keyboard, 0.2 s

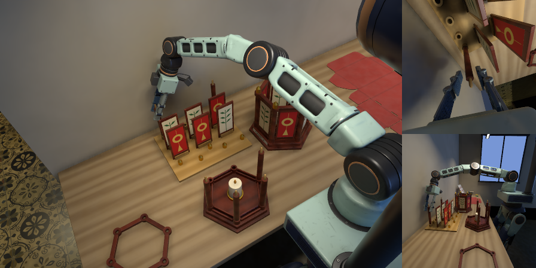R -253 813 851, -41 90 -12, 28 0 -96, 41. Base. Camera 984, -7 75 66, 100 10 0

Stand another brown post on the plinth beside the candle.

> x28
